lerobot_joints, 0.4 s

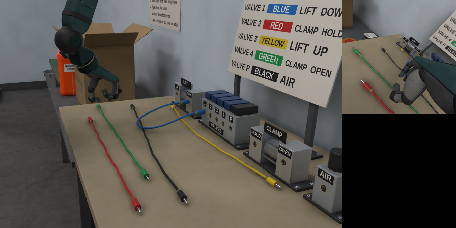R joints -24 80 126 -62 15, 357 158 80, -6 15 -99, 98 20 -3, 13, tips 17 28 106, 17 67 108, 6 43 74. Torso joints 935. Base. Camera 187 -928 406, 32 89 -32, 94 -34 1
{"j1.pos": -24.0, "j2.pos": 79.7, "j3.pos": 125.9, "j4.pos": -61.6, "j5.pos": 15.4, "grip.pos": 13, "thumb_x.pos": 17.2, "thumb_y.pos": 27.6, "thumb_z.pos": 106.3, "index_x.pos": 17.3, "index_y.pos": 66.7, "index_z.pos": 107.8, "middle_x.pos": 5.8, "middle_y.pos": 43.4, "middle_z.pos": 73.9, "t1.pos": 935.1, "forward.pos": 0.0, "left.pos": 0.0, "turn_left.pos": 0.0}

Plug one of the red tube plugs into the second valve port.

{"j1.pos": -29.7, "j2.pos": 92.8, "j3.pos": 119.6, "j4.pos": -73.3, "j5.pos": 30.0, "grip.pos": 13, "thumb_x.pos": 17.1, "thumb_y.pos": 27.3, "thumb_z.pos": 106.1, "index_x.pos": 17.2, "index_y.pos": 66.3, "index_z.pos": 107.7, "middle_x.pos": 5.7, "middle_y.pos": 43.6, "middle_z.pos": 74.2, "t1.pos": 935.2, "forward.pos": -0.1, "left.pos": 0.0, "turn_left.pos": 0.0}
